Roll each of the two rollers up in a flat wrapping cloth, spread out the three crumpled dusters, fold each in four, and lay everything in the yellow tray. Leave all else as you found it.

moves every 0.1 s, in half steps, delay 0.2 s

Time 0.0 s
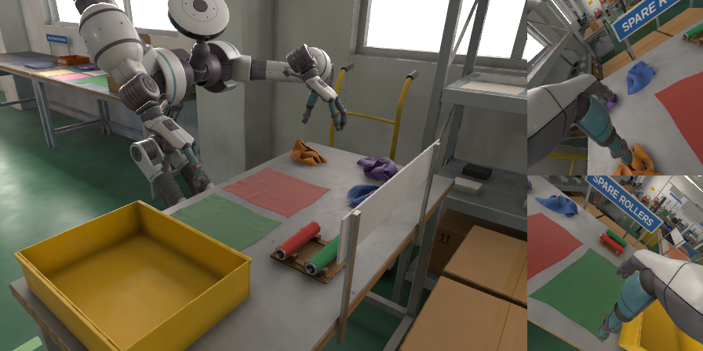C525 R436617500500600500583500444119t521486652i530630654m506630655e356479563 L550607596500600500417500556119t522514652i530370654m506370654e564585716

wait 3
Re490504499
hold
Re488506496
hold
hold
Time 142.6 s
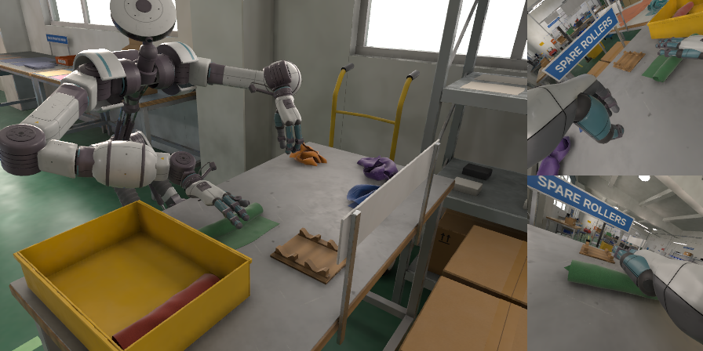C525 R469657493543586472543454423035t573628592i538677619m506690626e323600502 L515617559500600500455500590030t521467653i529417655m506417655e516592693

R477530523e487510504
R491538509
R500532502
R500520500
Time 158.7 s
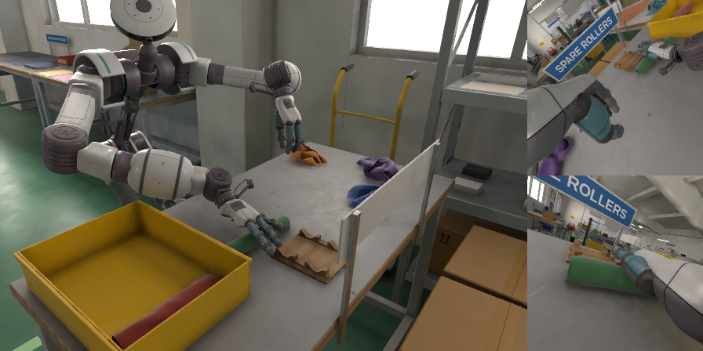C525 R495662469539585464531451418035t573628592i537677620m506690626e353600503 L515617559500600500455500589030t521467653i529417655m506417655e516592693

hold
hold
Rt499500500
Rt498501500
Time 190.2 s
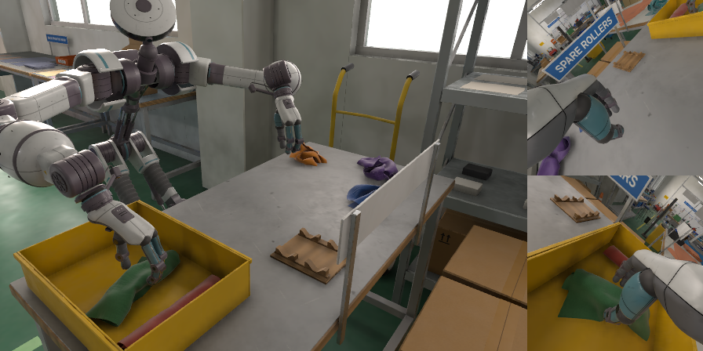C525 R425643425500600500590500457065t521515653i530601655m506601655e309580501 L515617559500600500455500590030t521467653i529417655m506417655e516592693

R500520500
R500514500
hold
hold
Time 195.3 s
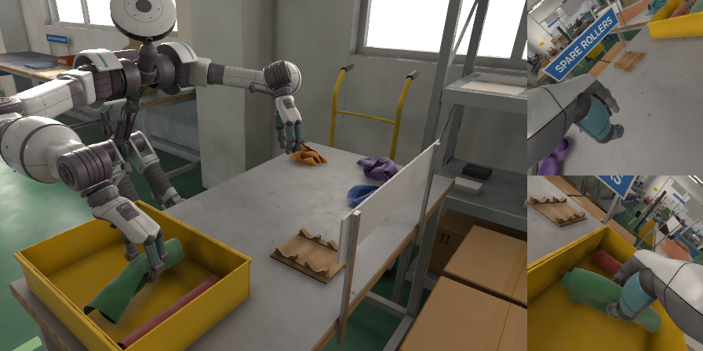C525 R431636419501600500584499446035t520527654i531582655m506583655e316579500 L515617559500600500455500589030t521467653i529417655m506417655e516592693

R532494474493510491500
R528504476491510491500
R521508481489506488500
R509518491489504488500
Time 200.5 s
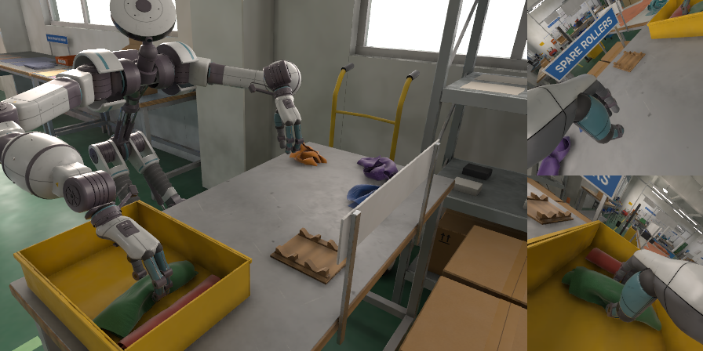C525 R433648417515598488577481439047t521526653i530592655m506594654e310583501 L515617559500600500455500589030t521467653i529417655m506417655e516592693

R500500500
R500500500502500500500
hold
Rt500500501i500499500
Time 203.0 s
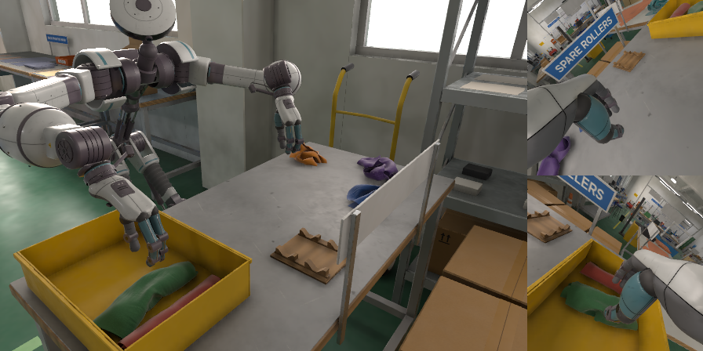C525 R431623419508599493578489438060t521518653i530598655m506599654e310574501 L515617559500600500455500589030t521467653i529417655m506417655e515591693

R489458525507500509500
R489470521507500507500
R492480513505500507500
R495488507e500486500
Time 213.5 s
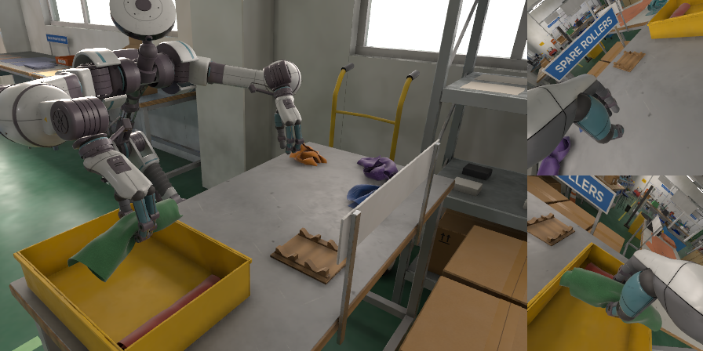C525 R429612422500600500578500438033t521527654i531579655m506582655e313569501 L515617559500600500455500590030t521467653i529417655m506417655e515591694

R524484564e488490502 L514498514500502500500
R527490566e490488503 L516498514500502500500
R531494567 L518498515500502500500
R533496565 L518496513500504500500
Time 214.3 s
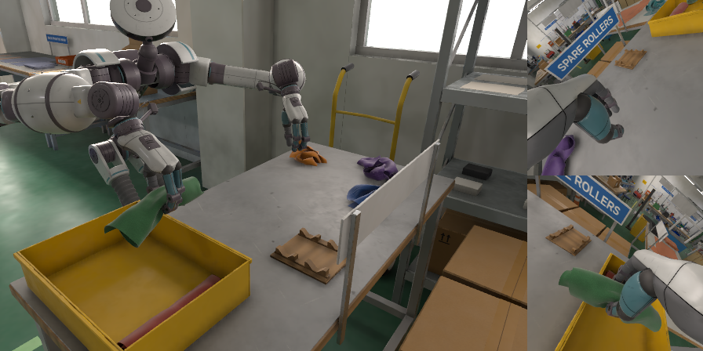C525 R438609447500600499578500438033t521527654i531579655m506582655e310568501 L521616564500600500458500591030t521467653i529417655m506417655e516592699

R535500565e514488498 L516498512500502500500
R535500565 L516496512500504500500
R535502565 L516498514
R535500565 L518498515500502500500
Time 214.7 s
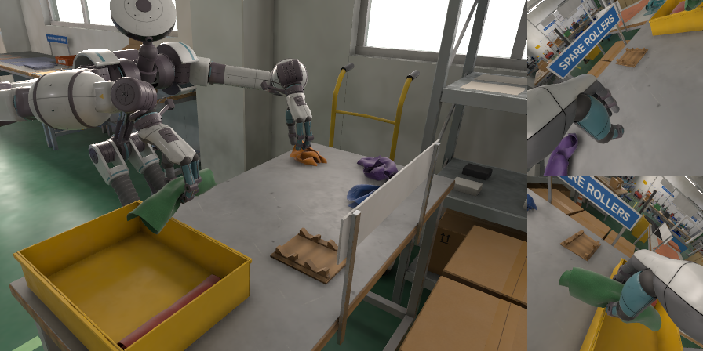C525 R446609461500600499578499438032t521527654i531579655m506582655e312567501 L525616567500600500460500591030t521467653i529417655m506417655e516592701

R535500565 L518498515
R535502565e531492496 L516498512500502500500
R535500565e533488496 L516498512
R535500565e531492496 L516498514500504500500e500496514
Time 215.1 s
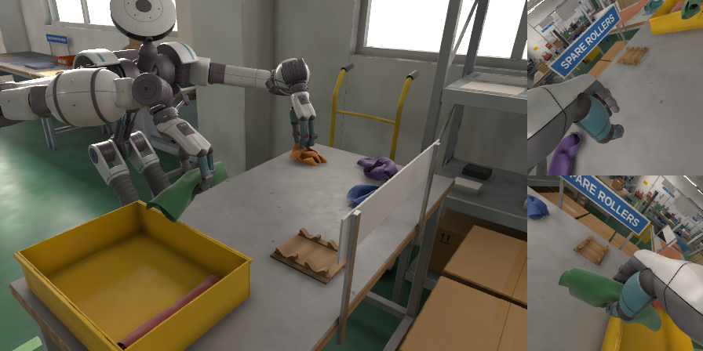C525 R452610473500600500578499438033t521527654i531579655m506582655e317567500 L528616569500600500461500592030t521467653i529417655m506417655e516592704

R535504567e535496497 L516498514e500494516
R534506563e535496497 L518498515498502500500e500494516
R531514565e537498497 L518500513500502500500
R530522563e536504499 L518498513500502500500
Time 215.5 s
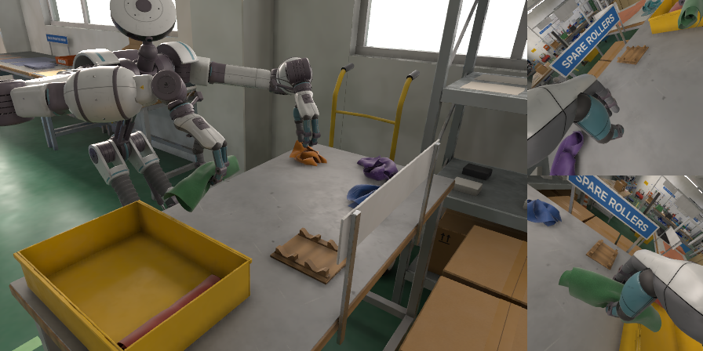C525 R460611488500600500578500438032t521527654i531579655m506582655e323565500 L532616572501600500463500593030t521467653i529417655m506417655e516591707

R530526563e535504499 L516498512500502500500
R530524561e536502499 L516496512
R528528562e540508499 L514500514500504500500
R528530564e540510499 L516502514
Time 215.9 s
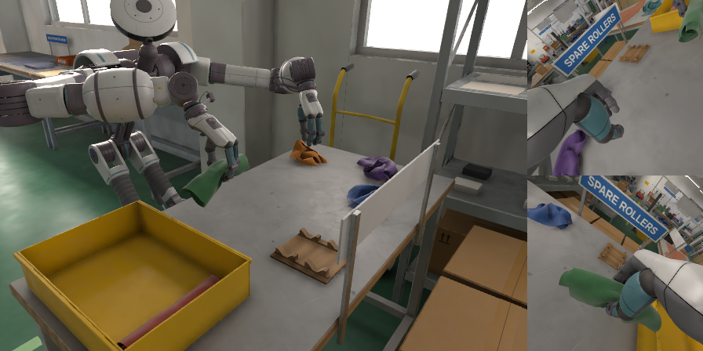C525 R466615500500600500578500438033t521527654i531579655m506582655e330566499 L535615575500600500464500593030t521467653i529417655m506417655e516590709

R530522563e544502502 L520494513
R528528562e546506502 L518500515500502500500
R528526562e544510502 L516498514
R526530562e550510505 L514502514500504500500
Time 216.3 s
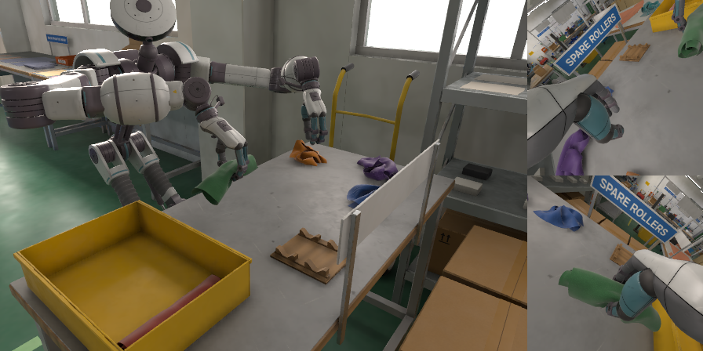C525 R472621515500600500578500438033t521527654i531579655m506582655e338567499 L539615578500600500466500594030t521467653i529417655m506417655e516590712

R528528560e546508504 L516494512
R524534558e550508507 L518496513500502500500
R517548551 L516502514
R513552540 L518496513500502500500
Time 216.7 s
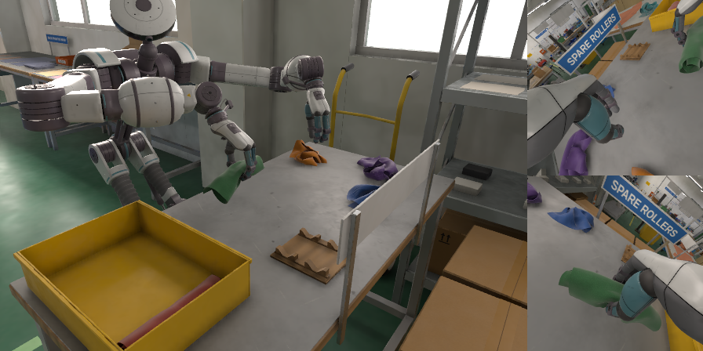C525 R478627528501600500579500438033t521527654i531579655m506582655e348569500 L542614581501600500469501595030t521467653i529417655m506417655e515590714

R497560536 L516498512500504500500
R485556536 L514498512
R475544535e496520499 L513498512500502500500
R470534528e490510499 L513498510
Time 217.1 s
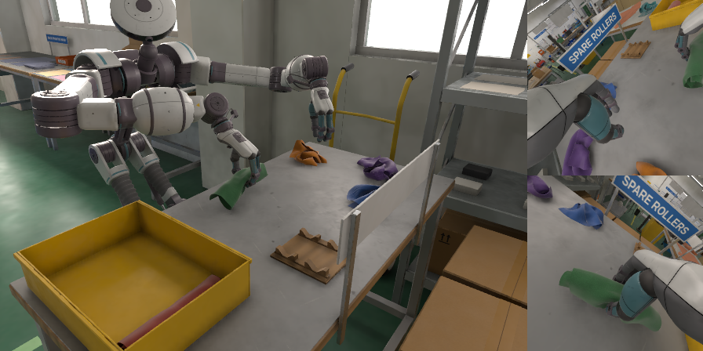C525 R480639537500600500579500438033t521527654i531579655m506582655e354574501 L546615584500600500470500595030t521467653i529417655m506417655e515590715

R475522521 L509500507
R482514514 L505500505
R491506507
R498500502500500502500 L502500502
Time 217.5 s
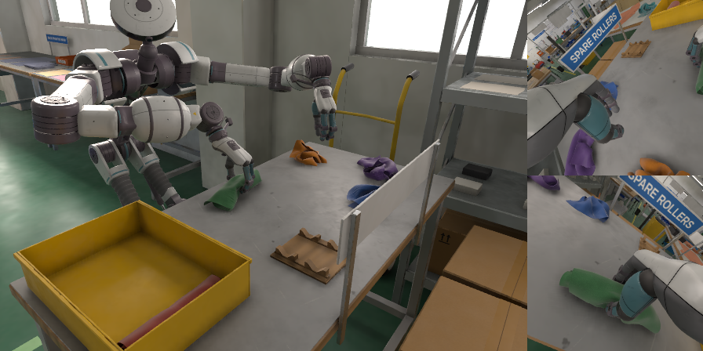C525 R474647543501600500579499438033t521527654i531579655m506582655e353578501 L549614586500600500471500596030t521467653i529417655m506417655e515590717

R500498500 L500500502500502500500
hold
L500500500500500500500
hold
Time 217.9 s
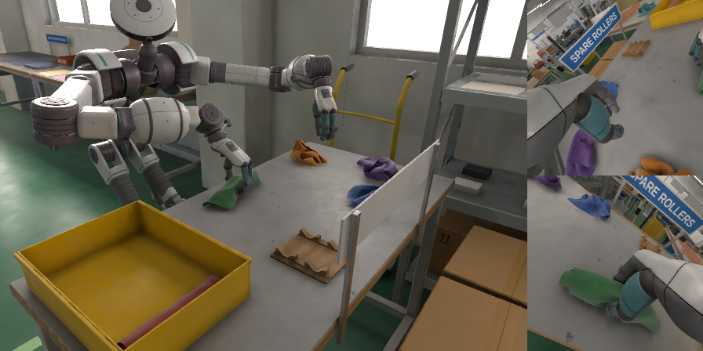C525 R473648544500600500579500438032t521527654i531579655m506582655e353578501 L549614586500600500472500596030t521467653i529417655m506417655e515590717

hold
R500500502
R498502502
R498504502
R498504502
hold
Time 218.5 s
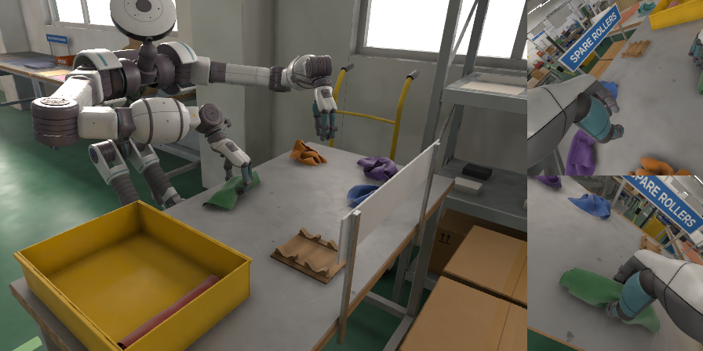C525 R473648544500600500579500438032t521527654i531579655m506582655e353579501 L549614586500600500472500596030t521467653i529417655m506417655e515590717

hold
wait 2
R500498500
R500500500
R500502500
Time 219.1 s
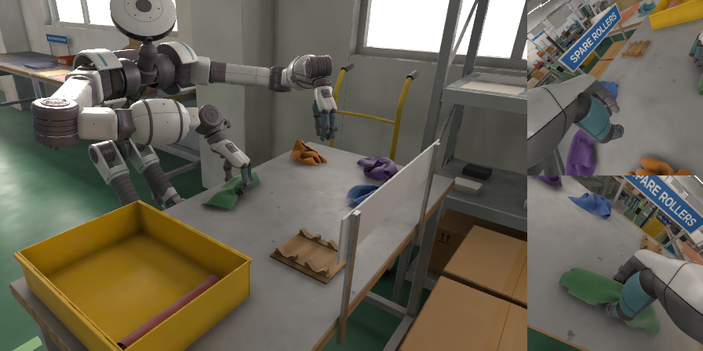C525 R473649544500600500579500438032t521527654i531579655m506582655e352579501 L549614586500600500472500596030t521467653i529417655m506417655e515590717

R500502500
hold
Rm500488496
hold
hold
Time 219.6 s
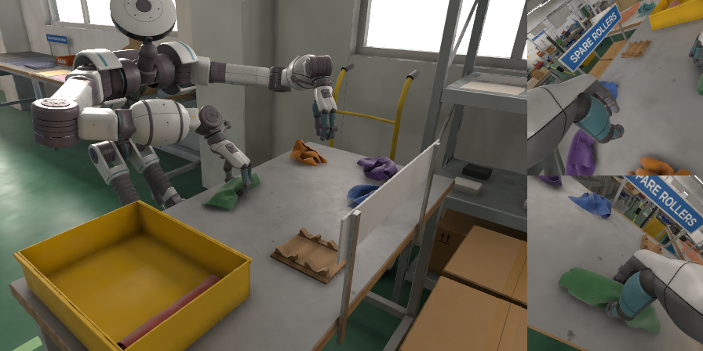C525 R473650544500600500579500438032t521527654i531579655m506582655e353579501 L549614586500600500472500596030t521467653i529417655m506417655e515590717

R500502500
hold
R500504500
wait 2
R498504500
Rm500489496
Rt502524494i499488495m500495497
Rt501504499i499506499m500508499
Rt501491500i499519500m500516500
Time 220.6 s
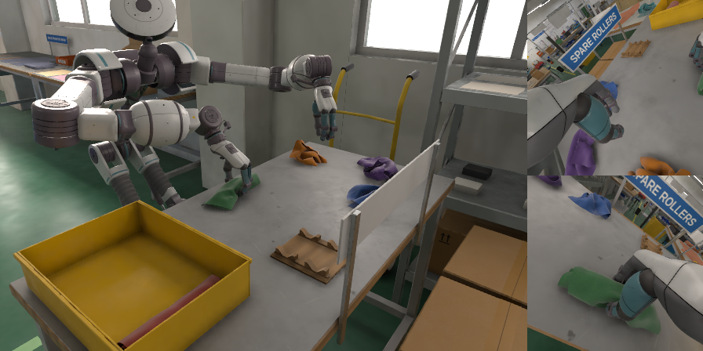C525 R473650544500600500579500438032t521527653i531579655m506582655e352580501 L549614586500600500472500596030t521467653i529417655m506417655e515590717

Rt501488500i500519500m500517500
Rt500488500i500518500m500510500
Rt500495500i500512499
Rt500499500i500508499
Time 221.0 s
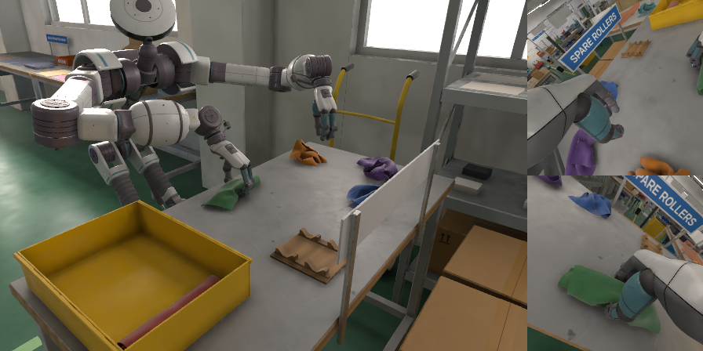C525 R473650544500600500579500438053t521521653i530594655m506596655e352580501 L549614586500600500472500596030t521467653i529417655m506417655e515590717

hold
Ri500497500
R500500500t500502500i500498501
R500498500t500506500i500496501m500499500
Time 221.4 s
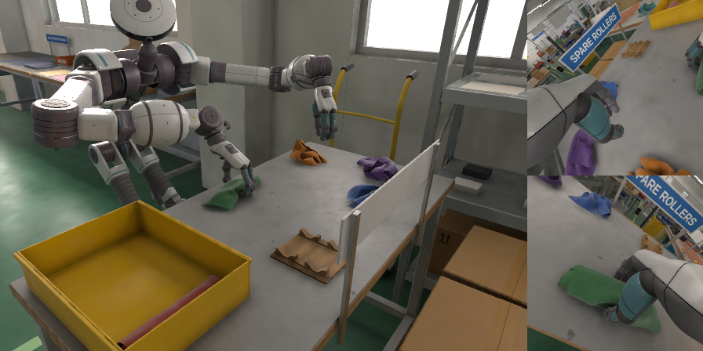C525 R473650544500600500579500438066t521516653i530606654m506599654e352580501 L549614586500600500472500596030t521467653i529417655m506417655e515590717

Rt501509499i500495500m500497500
R502498500t501509499i500494500m500497500
R502496500t500495500i500498500m500501500
R500496500
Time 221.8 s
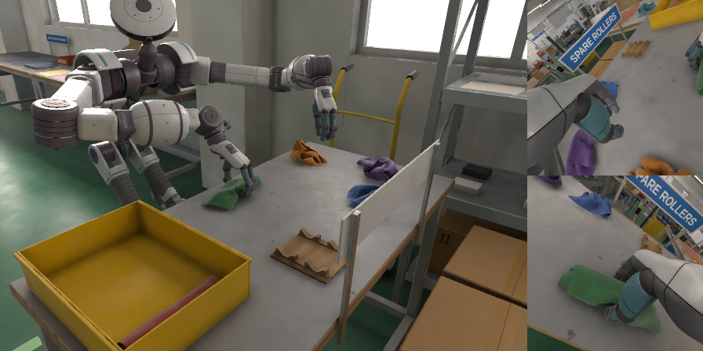C525 R473650544500600500579500438058t522521653i530601655m506598654e352580501 L549614586500600500472500596030t521467653i529417655m506417655e515590717

hold
R500498500
hold
hold
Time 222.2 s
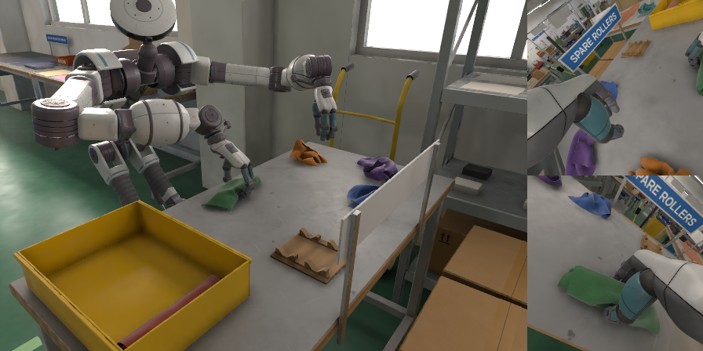C525 R473650544500600500579500438061t522517653i530599655m506599654e352580501 L549614586500600500472500596030t521467653i529417655m506417655e515590717

hold
R500488500
R500474500
R500458500e500474500
R498450502500500498500e496470499
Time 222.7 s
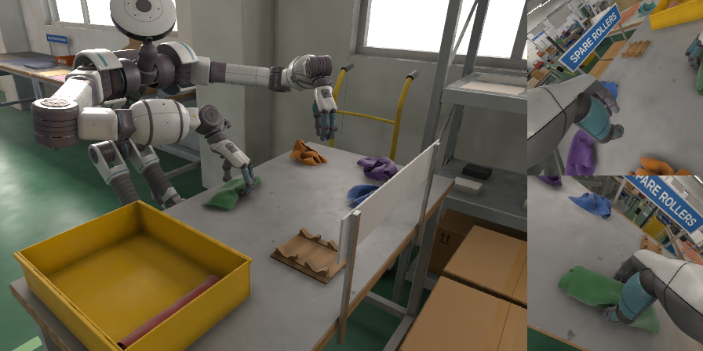C525 R473649544500600500579500438062t521517653i530599655m506599654e353579501 L549614586500600500472500596030t521467653i529417655m506417655e515590717

R493442507497500495500e492472499
R486442510493500491500e482478498
R480452515488500486500
R477470519486500484500
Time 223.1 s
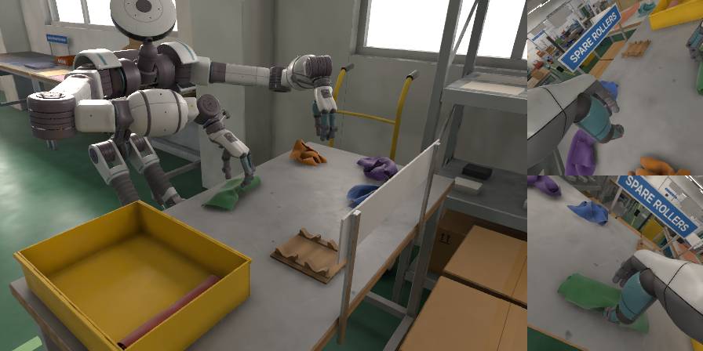C525 R472639545501600499579498438062t521517653i530599655m506599654e351574501 L549615586500600500472500596030t521467653i529417655m506417655e515590717

R479488517490500486500
R488494511493500491500
R495498505
hold
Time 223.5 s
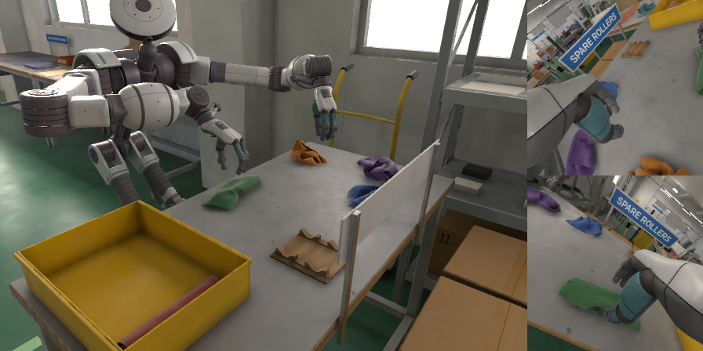C525 R468631548512599491578485439062t521517653i530599655m506599654e347573500 L549614586500600500472500596030t521467653i529417655m506417655e515590717

R500500500
hold
Ri500501500
Rt520510501i501513500m500505502
Rt551534493i503539493m500525503
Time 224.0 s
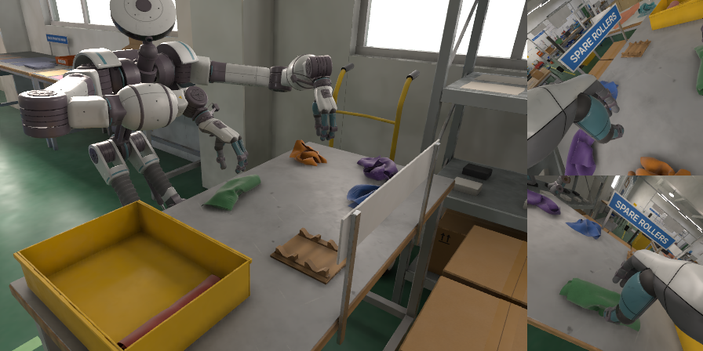C525 R468631548514599490577483439062t521517653i530599655m506599654e347573500 L549614586500600500472500596030t521467653i529417655m506417655e515590717

Rt564561474i505556482m500553496
Rt544579453i506558468m500572477
Rt500579445m501553476
Ri502517485m501527482
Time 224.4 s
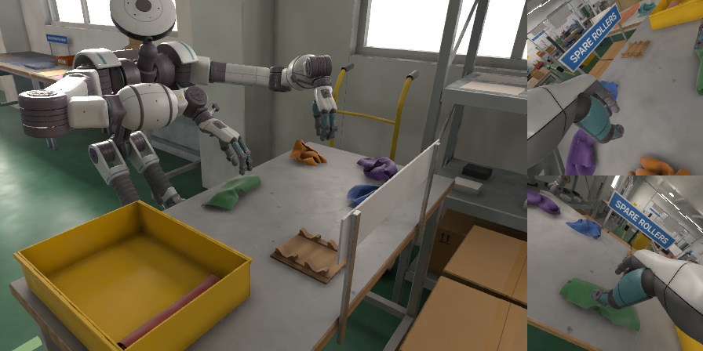C525 R468631548514599490577483439064t574549646i533638648m506629657e347573500 L549614586500600500472500596030t521467653i529417655m506417655e515590717

Rt486520485i501507493m501511490
Rt491506498m500508493
R498502500t495502500m500506495
R495510503499500496500t495502501m500503497
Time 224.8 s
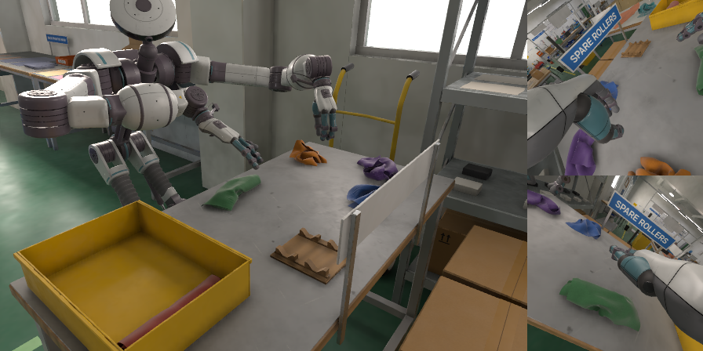C525 R468631548514599490577483439034t578625592i537676621m506683632e347573500 L549614586500600500472500596030t521467653i529417655m506417655e515590717

R493520507497502492500t498501499
R490532513498502488500e486524496
R487540518498502484500e486532498
R485546520499502480500e482542500
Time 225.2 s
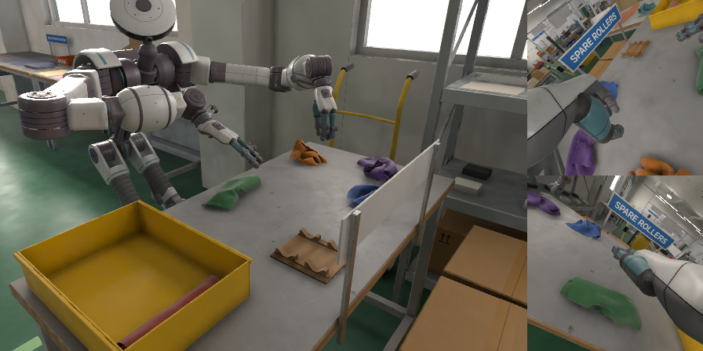C525 R467633549516598489577480439035t573627593i537677619m506689626e346575500 L549614586500600500472500596030t521467653i529417655m506417655e515590717

R483550522497502477500
R481552520497502477500
R483552522497500479500
R485552522499500480500e483554506
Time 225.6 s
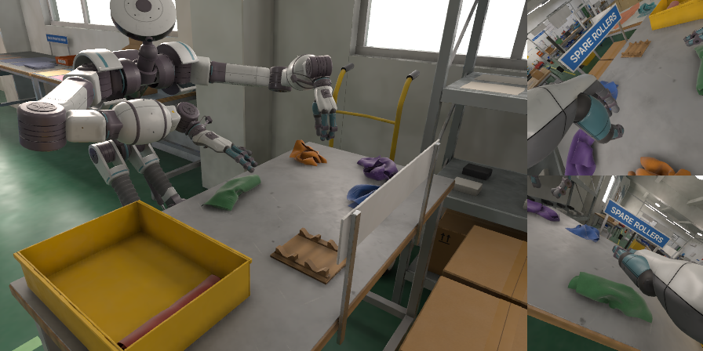C525 R465641553530595487572469438035t572628592i537677619m506689626e343583500 L549614586500600500472500596030t521467653i529417655m506417655e515590717

R485554520499502480500e487552506
R486556516498502484500e489548507
R490556513500500488500
R495550505499500494500
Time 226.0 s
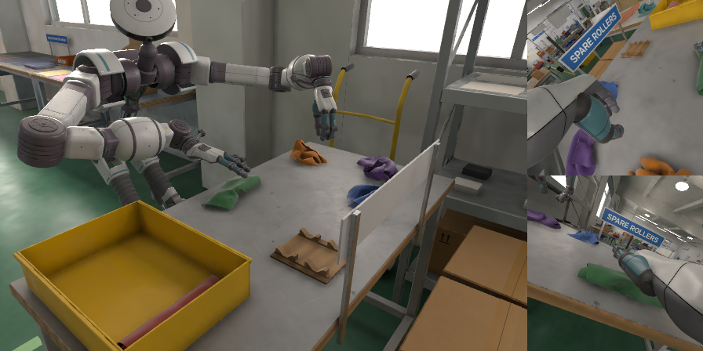C525 R462652557543589486566458438035t572628592i537677619m506689626e339595501 L549614586500600500472500596030t521467653i529417655m506417655e515590717

R498544502
R500530500
R500520500
R500510500e504500501
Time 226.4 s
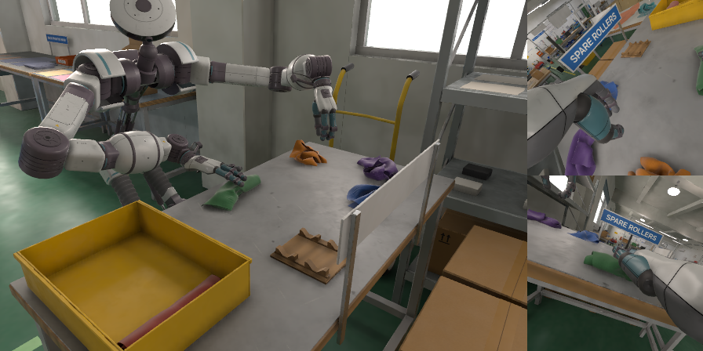C525 R461662559548586485563454438035t572628592i537677619m506689626e338603502 L549614586500600500472500596030t521467653i529417655m506417655e515590717

hold
hold
hold
R505502497502500500500m499498503
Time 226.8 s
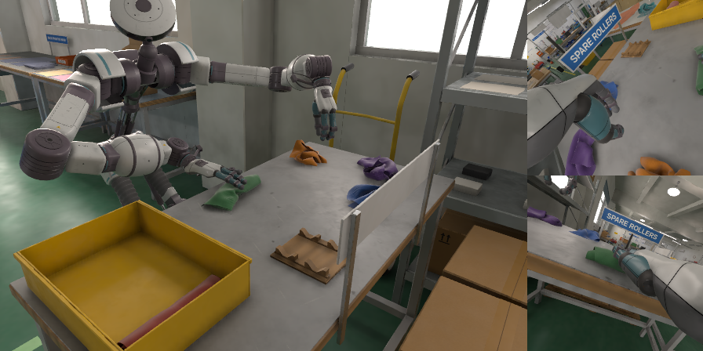C525 R461665559549586485563453438036t572628592i537677619m507691624e338604503 L549614586500600500472500596030t521467653i529417655m506417655e515590717

R511502491
R516504486m499497504
R521504483
R523506481m499496504e510492499
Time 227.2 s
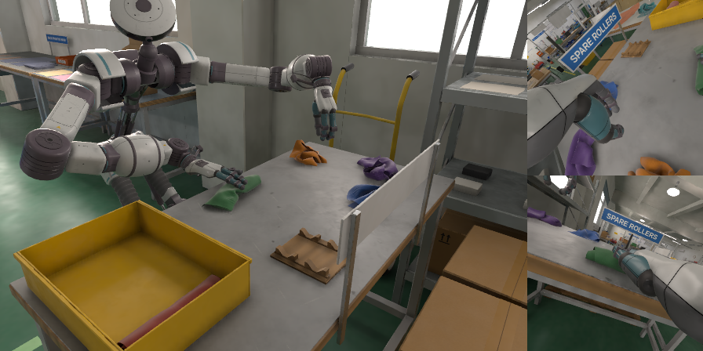C525 R462664558549586485563453438036t572628592i537677619m507692624e338604503 L549614586500600500472500596030t521467653i529417655m506417655e515590717

R525506479m498496504
R527504478
R528502476
R525502477
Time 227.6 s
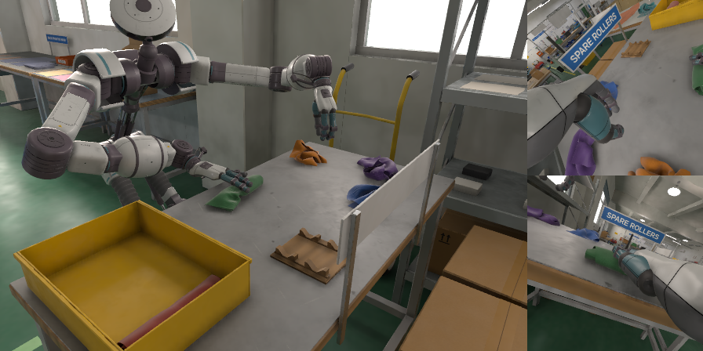C525 R466665554549586485563453438035t572628592i537677619m506689626e340603503 L549614586500600500472500596030t521467653i529417655m506417655e515590717

R525504477m500499501e512492500
R525504477m500500501e516490500
R527504478t499500501
R525504477m501500500
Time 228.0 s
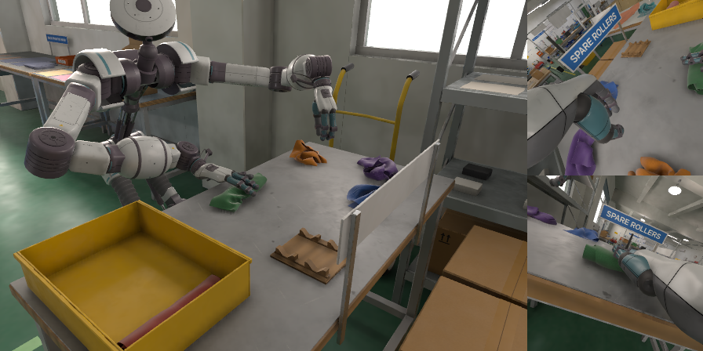C525 R472665550549586485563453438034t573628591i537677619m505688627e342602503 L549614586500600500472500596030t521467653i529417655m506417655e515590717

R525504477m500499500
R525504477t498500502
R527504478m500501499e514494500
R526504475m500501499e516492500
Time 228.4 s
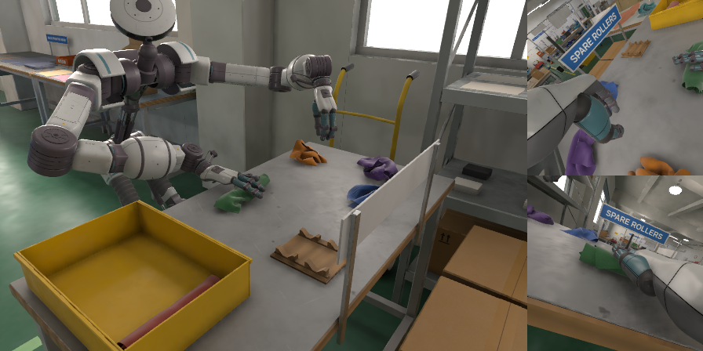C525 R477665546549586485563453438034t574628591i537677619m506688627e344601503 L549614586500600500472500596030t521467653i529417655m506417655e515590717

R526506475m500501499e514494500
R525506477t497500502
R525506477t497500503
R526506475
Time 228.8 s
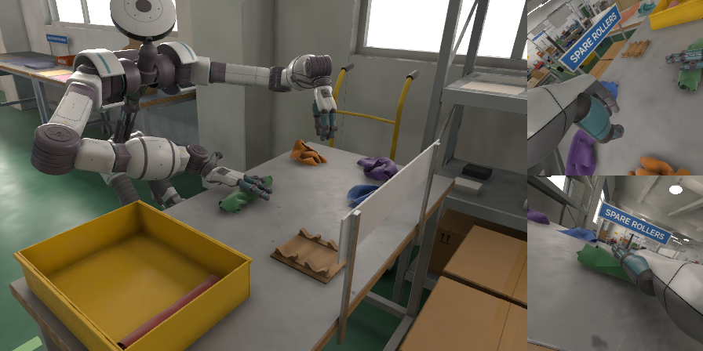C525 R483665541549586485563453438035t574628591i537677619m506689626e347600503 L549614586500600500472500596030t521467653i529417655m506417655e515590717

R526508475t498499502
R526508475t496501502e516496502
R525508477t495501502e518494502
R526508475t496501502e516496502
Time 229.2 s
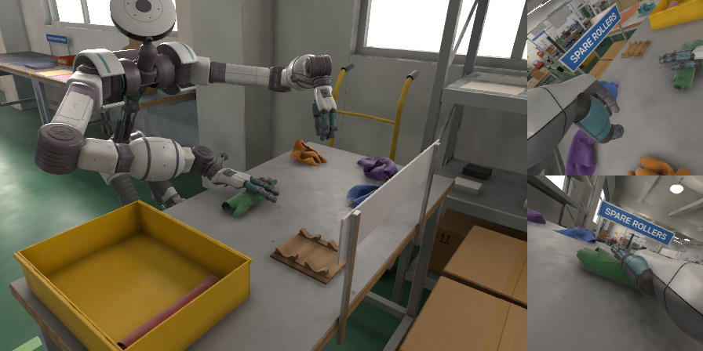C525 R488664537549586485563454438036t575627592i537677619m506689626e349600503 L549614586500600500472500596030t521467653i529417655m506417655e515590717

R525508477t497501501e516500502
R525508477t498500500
R528508476t496501500
R525510479t499500500
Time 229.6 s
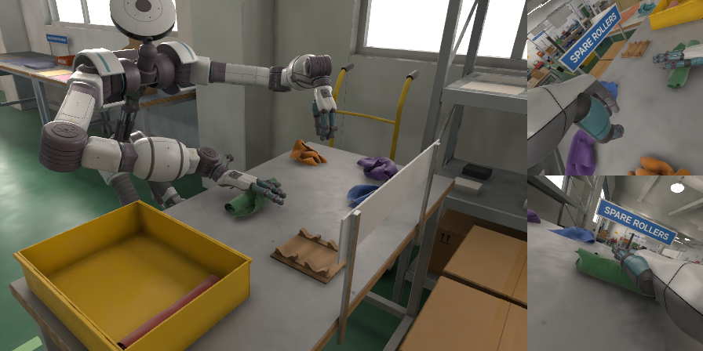C525 R493664533549586485563454438036t573627593i537677619m506689626e352598503 L549614586500600500472500596030t521467653i529417655m506417655e515590717

R521510483
R516510488t500501500
R511510491
Rt501500499
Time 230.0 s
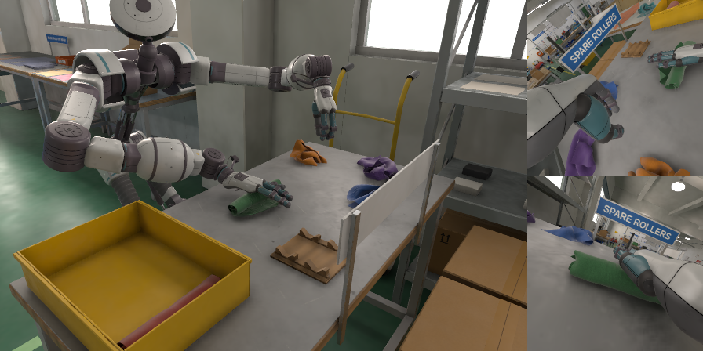C525 R498664529548586486563454438035t569628593i537677619m506689626e355598503 L549614586501600500472500596030t521467653i529417655m506417655e515590717

Rt501500499
Rt501500499
hold
hold
